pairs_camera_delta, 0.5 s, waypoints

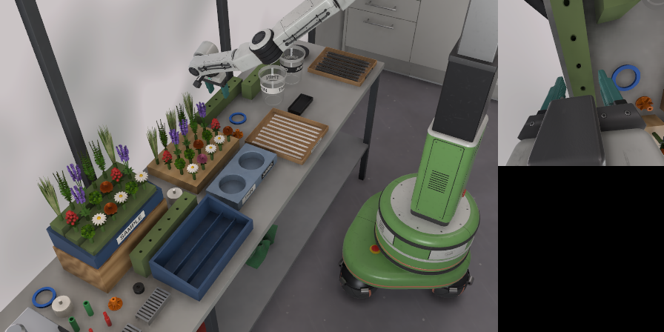R -126 -309 2273, 17 55 82, 86 33 -39, 64. Base. Camera 2192, -5 -71 -70

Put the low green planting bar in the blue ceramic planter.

position x=+1 y=+17 z=+16 rotation rx=+0.0 ry=+0.0 rz=+0.1
